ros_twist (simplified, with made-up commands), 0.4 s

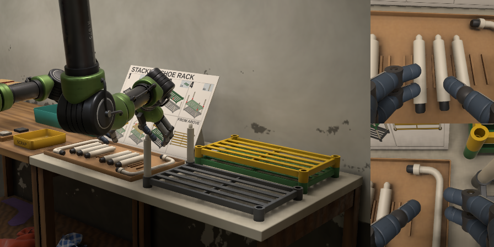R 552 -9 102, 52 12 -84, 15 -99 -5, 25, tips 0 -21 145, 12 21 146, -12 21 146. L 498 155 85, 59 -15 -79, -14 -99 8, 24, tips 0 21 145, 12 -21 147, -12 -20 146. Base. Camera -673 -1201 541, 73 65 -22, 67 -75 1

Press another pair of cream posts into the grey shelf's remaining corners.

right_twist: {linear: {x: -0.009, y: 0.158, z: -0.052}, angular: {x: -0.11, y: 0.48, z: -0.19}}
right_gripper: {position: 0.025}
right_thumb: {thumb_x: 0.000, thumb_y: 0.000, thumb_z: 0.000}
right_index: {index_x: 0.000, index_y: 0.000, index_z: 0.000}
right_middle: {middle_x: 0.000, middle_y: 0.000, middle_z: 0.000}
left_twist: {linear: {x: 0.074, y: 0.135, z: -0.022}, angular: {x: 0.15, y: 0.52, z: 0.21}}
left_gripper: {position: 0.024}
left_thumb: {thumb_x: 0.000, thumb_y: 0.000, thumb_z: 0.000}
left_index: {index_x: 0.000, index_y: 0.000, index_z: 0.000}
left_middle: {middle_x: 0.000, middle_y: 0.000, middle_z: 0.000}
cmd_vel: {linear: {x: 0.000, y: 0.000}, angular: {z: 0.000}}
